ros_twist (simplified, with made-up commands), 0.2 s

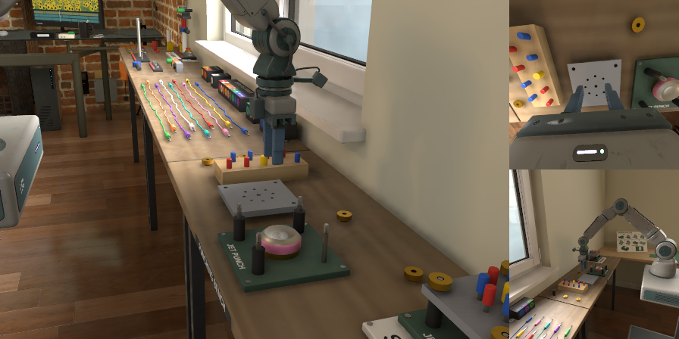R 613 13 106, 1 0 -100, 3 -100 0, 40. Base. Camera 327 -883 428, 25 90 -35, 96 -26 2

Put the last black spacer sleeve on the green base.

twist: {linear: {x: 0.080, y: 0.217, z: -0.007}, angular: {x: 0.00, y: 0.00, z: 0.00}}
gripper: {position: 0.040}
cmd_vel: {linear: {x: 0.000, y: 0.000}, angular: {z: 0.00}}
